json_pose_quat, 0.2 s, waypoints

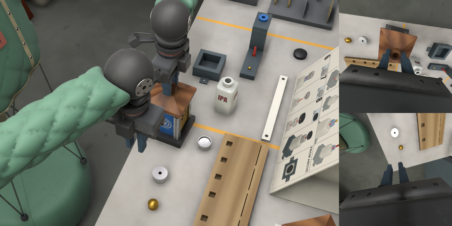R 643 -278 1041, 0 0 -100, 99 -11 0, 17. L 642 -45 972, 0 0 -100, 13 99 0, 29. Camera 886 -810 1873, -19 59 -78, 95 31 0
{"right": {"position": [0.643, -0.278, 1.041], "rotation": [0.002, 0.746, 0.666, 0.001], "gripper": 0.017}, "left": {"position": [0.642, -0.045, 0.972], "rotation": [0.001, 0.066, 0.998, -0.002], "gripper": 0.029}}

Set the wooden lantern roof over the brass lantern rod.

{"left": {"position": [0.643, -0.044, 0.966], "rotation": [0.002, 0.065, 0.998, 0.000], "gripper": 0.000}}
